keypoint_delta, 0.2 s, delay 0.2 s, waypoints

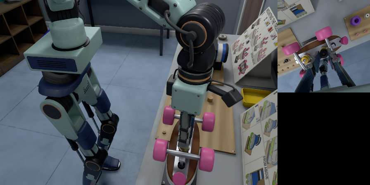R 99 430 353, 1 100 0, -43 0 -90, 26. Base. Camera 684, -3 63 78, 100 4 0

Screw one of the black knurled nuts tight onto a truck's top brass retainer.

R500501500504501507496501492 B500500500
